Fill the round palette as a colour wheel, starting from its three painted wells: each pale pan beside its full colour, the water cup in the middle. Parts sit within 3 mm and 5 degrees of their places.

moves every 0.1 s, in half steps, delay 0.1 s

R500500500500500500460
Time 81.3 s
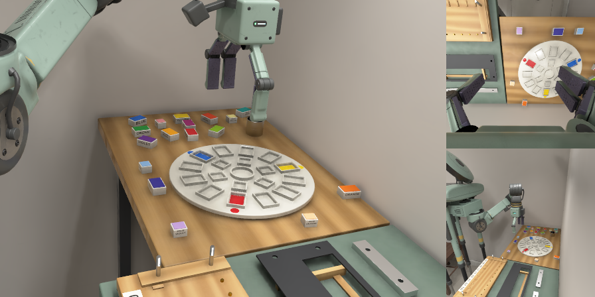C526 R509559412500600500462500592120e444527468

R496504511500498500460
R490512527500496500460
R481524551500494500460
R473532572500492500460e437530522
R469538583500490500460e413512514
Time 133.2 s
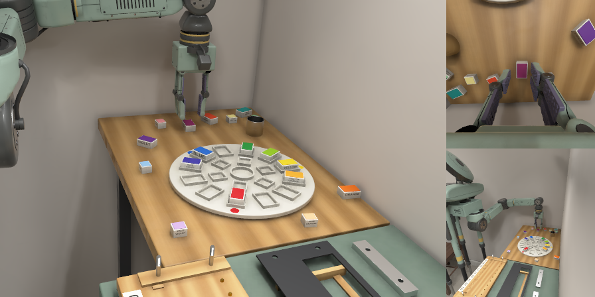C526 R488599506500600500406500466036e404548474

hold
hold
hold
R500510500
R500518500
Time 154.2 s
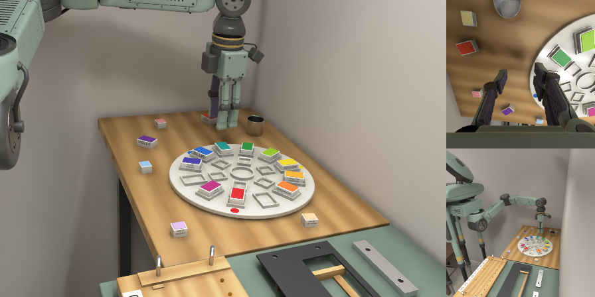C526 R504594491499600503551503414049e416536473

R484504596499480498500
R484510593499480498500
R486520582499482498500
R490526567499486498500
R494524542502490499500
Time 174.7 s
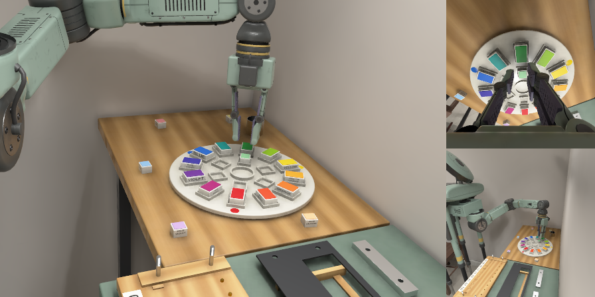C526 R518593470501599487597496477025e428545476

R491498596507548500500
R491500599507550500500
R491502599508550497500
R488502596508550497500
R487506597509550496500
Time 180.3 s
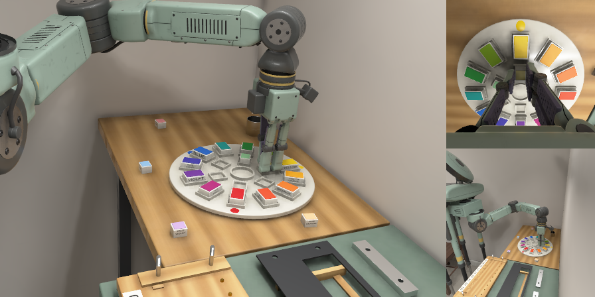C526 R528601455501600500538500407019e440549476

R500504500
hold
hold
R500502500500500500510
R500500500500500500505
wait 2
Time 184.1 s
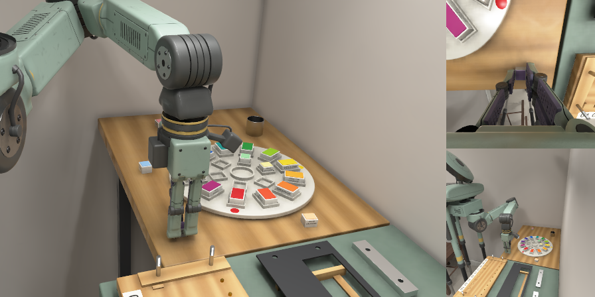C526 R491604403500600500535500406020e436542475

hold
hold
R500474500
R501450504
R505448521
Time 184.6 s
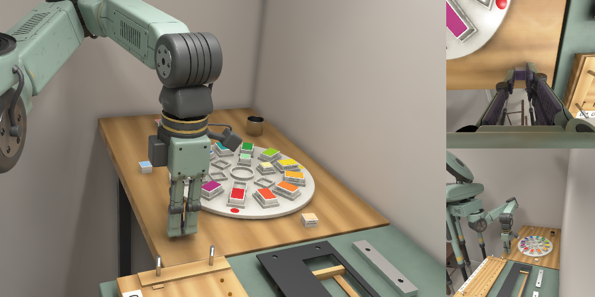C526 R491602403500600500535500406019e435541475

R514460539500498500500
R522474563
R527488580
R530496587502498499500
R531500589
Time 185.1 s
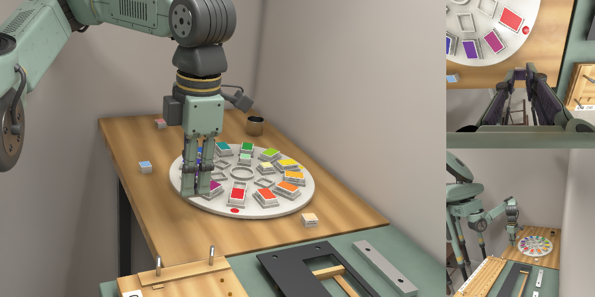C526 R495593416500600500536500407019e427541475

R532504591502498499500
R531508589
R527514577502498499500
R523518565e494522505
R513516538e500518503
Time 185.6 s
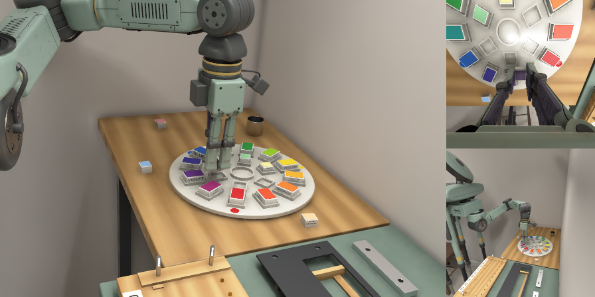C526 R503594440500600500538499407019e421546477

R505514514
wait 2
R500500500
hold
R500502500
R500510500
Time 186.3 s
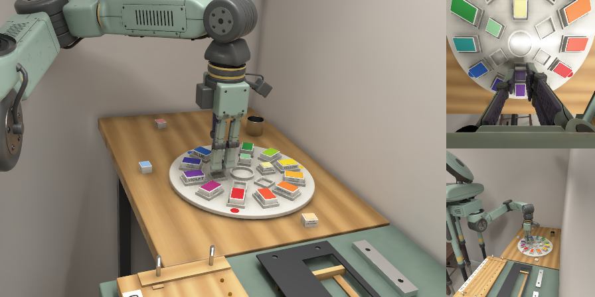C526 R505597445501600500538500408019e421549477

R500518500502500499500
R500518500
R499516498
R500512500
hold
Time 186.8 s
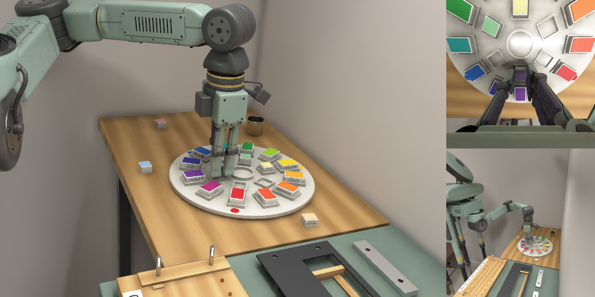C526 R505601445501600501538501408019e421551477

R500502500
R500502500
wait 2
R500502500500500500510
R500500500500500500505
hold
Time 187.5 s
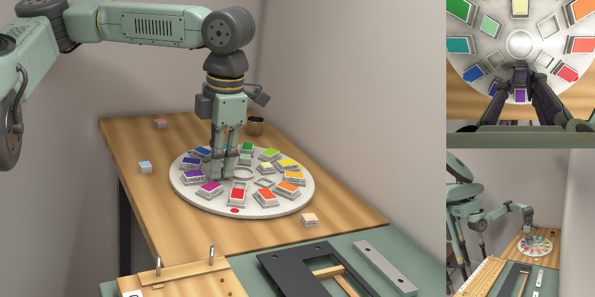C526 R505601445501600501538500408021e421551477

hold
hold
hold
R502484499
R506468495
R524466482500504500500
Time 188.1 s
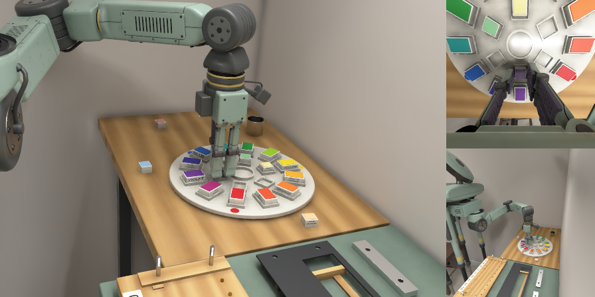C526 R505599445501600501538501408025e421550477

R545472467498506501508
R564484452498508501500
R573492444500510500500
R578498440500512500500
R579500439500512500500
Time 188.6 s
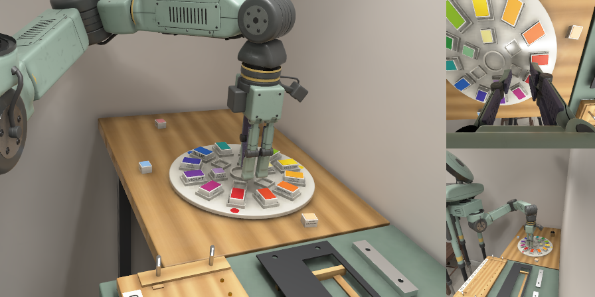C526 R520594433500600500531500405033e438545475

R579504442500512500500
R577510443500512500500
R568518450499510498500
R554524458499508498500
R532524476
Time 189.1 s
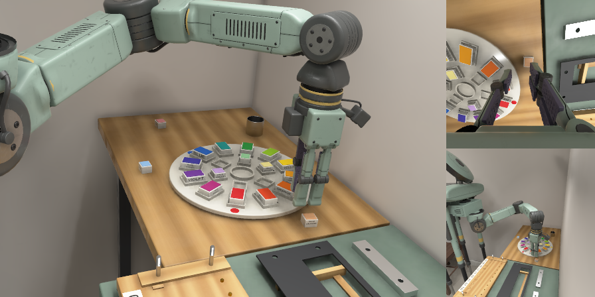C526 R541597418500600500521500402033e463544467

R513518490e515518497
R502508499e500510503
Re497502502
hold
hold
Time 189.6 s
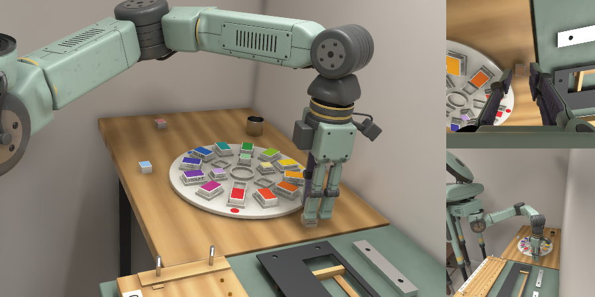C526 R543600416500600500520500402033e468547465

R500510500
R500520500
R498522501
R498516501500500500484
R500510500
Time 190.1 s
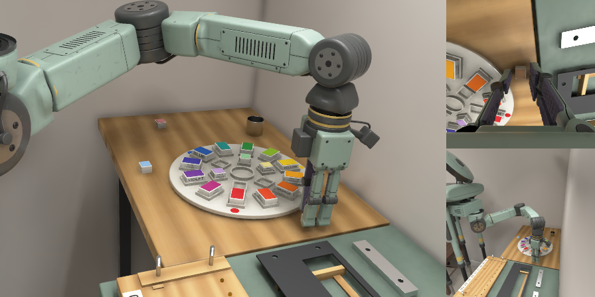C526 R543603416500600500520500402033e468548466

hold
hold
hold
R500500500500500500494
hold
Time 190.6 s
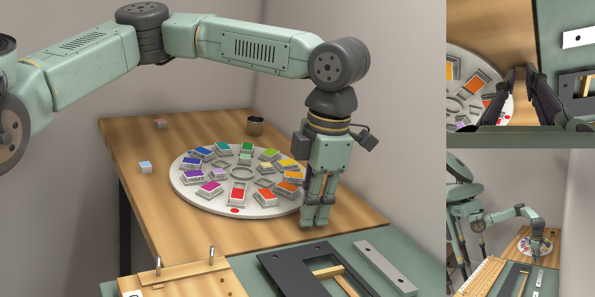C526 R543604416500600500520500402020e468549466

hold
R500474500
R498452501500502500500
R491448512500512500500
R483460525500524500500
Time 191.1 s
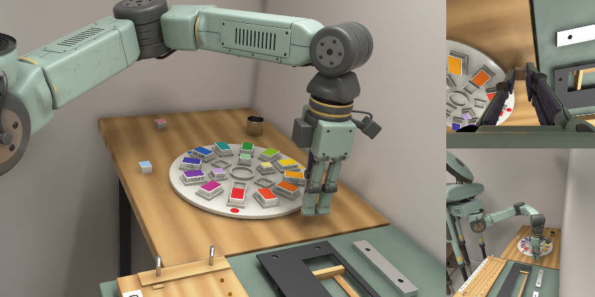C526 R543598417500600500518500402019e468546466

R475474541500536500500
R468488548500546500500
R464498556500554500500
R464500556500554500500
R464504556500552500500
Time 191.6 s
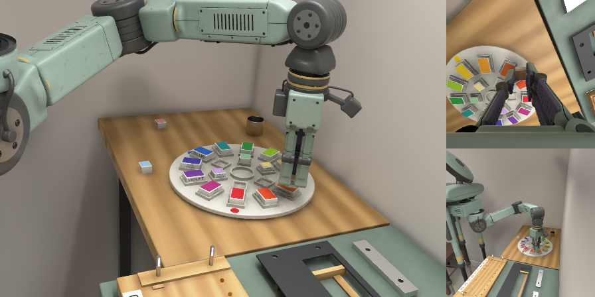C526 R535593429501600500478500402019e457546470

R463508555500554500500e443498517
R468512548500546500500e448494514
R476516538500538500500e461508511
R487516522500522500500
R494512509500508500500
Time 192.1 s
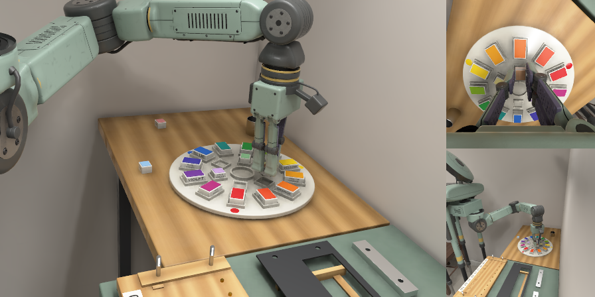C526 R527596441501600499440500420019e444549475

R498506501
hold
hold
hold
R501510502
R500518503499502498500
